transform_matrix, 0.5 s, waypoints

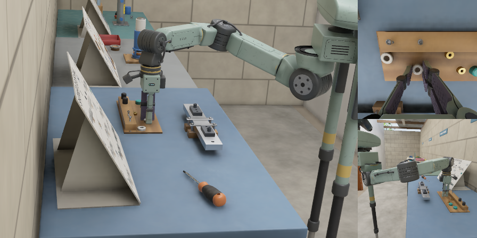R 743 123 25, 0 0 -100, 23 -97 0, 24. Base. Camera 572 1896 681, 4 -94 -35, -100 -6 7
matrix: 0.972 0.235 0.001 0.743 0.235 -0.972 0.001 0.123 0.001 -0.001 -1.000 0.025; gripper: 0.024
base: 0.000 0.000 0.000

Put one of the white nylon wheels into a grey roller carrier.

matrix: 0.972 0.234 0.002 0.694 0.234 -0.972 0.001 0.110 0.002 -0.001 -1.000 0.065; gripper: 0.000
